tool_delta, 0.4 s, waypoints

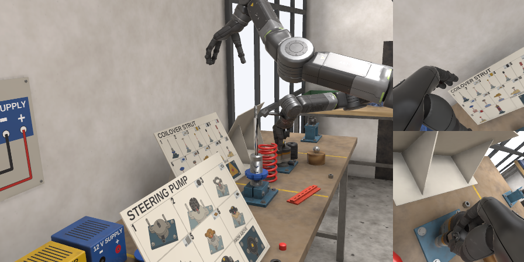R 337 457 1565, -1 100 -1, -9 0 100, 5, tips 15 32 124, 16 58 125, 6 45 63, -10 42 56, -22 42 51. L 104 65 1317, 0 100 0, 88 0 -47, 96, tips 15 12 123, 21 -106 124, 4 -106 125, -13 -107 122, -28 -104 102. Base. Camera 567, -1 23 97, 100 5 0

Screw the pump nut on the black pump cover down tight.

R501499500499499565495t501500500i500500500m500500500r500500500l500500500 L500500500500500500500 B500500500
